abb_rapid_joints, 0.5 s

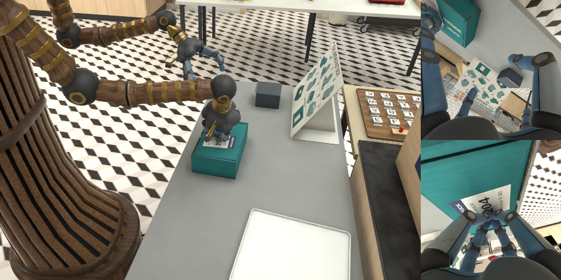R joints -32 23 32 74 15 -94 -108, 679 -6 98, -2 44 -90, -36 83 42, 0, tips 0 -8 178, 11 2 180, 0 11 179, -11 1 180. L joints -58 -18 61 114 32 -64 -23, 640 273 192, 64 -28 -72, -66 29 -69, 110, tips 0 65 179, 144 0 159, 0 -65 179, -146 0 157. Torso joints 564. Base. Camera 663 -1034 841, -1 80 -60, 100 2 0
T_ROB_R: MoveAbsJ [-31.7,23.0,31.5,74.3,14.7,-94.0,-108.1], vmax, fine, tool0;
T_ROB_R: g_MoveTo 0.0;
T_ROB_R: Set_thumb [0.0,-7.8,177.6];
T_ROB_R: Set_index [10.6,1.8,179.8];
T_ROB_R: Set_middle [-0.5,11.5,179.4];
T_ROB_R: Set_ring [-11.2,1.2,179.6];
T_ROB_L: MoveAbsJ [-58.0,-17.8,60.6,114.3,32.1,-63.6,-22.8], vmax, fine, tool0;
T_ROB_L: g_MoveTo 110.1;
T_ROB_L: Set_thumb [0.0,64.9,179.1];
T_ROB_L: Set_index [144.0,0.2,159.4];
T_ROB_L: Set_middle [0.3,-64.8,178.8];
T_ROB_L: Set_ring [-145.8,-0.1,157.4];
Set_torso [564.4];
Set_base [0.0,0.0,0.0];

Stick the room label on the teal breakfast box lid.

T_ROB_R: MoveAbsJ [-25.6,27.8,30.7,66.9,12.4,-92.8,-112.8], vmax, fine, tool0;
T_ROB_R: Set_thumb [0.0,-1.7,174.2];
T_ROB_R: Set_index [-3.8,0.0,171.3];
T_ROB_R: Set_middle [-0.4,-2.3,171.6];
T_ROB_R: Set_ring [3.3,-0.3,171.0];
T_ROB_L: MoveAbsJ [-57.9,-17.8,60.4,114.4,31.9,-63.5,-22.5], vmax, fine, tool0;
T_ROB_L: g_MoveTo 110.4;
T_ROB_L: Set_thumb [0.0,65.2,179.1];
T_ROB_L: Set_index [146.9,0.2,157.0];
T_ROB_L: Set_middle [0.3,-65.1,178.8];
T_ROB_L: Set_ring [-145.5,-0.1,157.6];
Set_base [-0.1,0.1,0.0];
